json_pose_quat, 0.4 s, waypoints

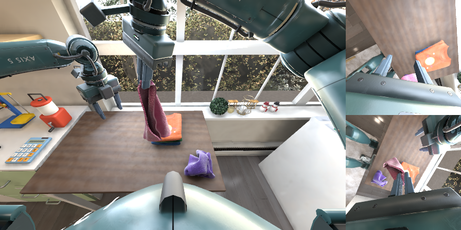R 393 76 1234, 15 26 -95, 71 64 28, 8. L 445 236 1088, -1 1 -100, 80 -61 -1, 60. Base. Head 0 43. Camera 112 0 1378, 73 0 -68, 0 -100 0
{"right": {"position": [0.393, 0.076, 1.234], "rotation": [0.017, 0.394, 0.907, 0.150], "gripper": 0.008}, "left": {"position": [0.445, 0.236, 1.088], "rotation": [0.004, -0.896, -0.444, 0.002], "gripper": 0.060}, "base": [0.000, 0.000, 0.000], "head": [0.001, 0.753]}

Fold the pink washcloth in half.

{"right": {"position": [0.393, 0.077, 1.234]}, "base": [-0.001, 0.038, 0.000]}
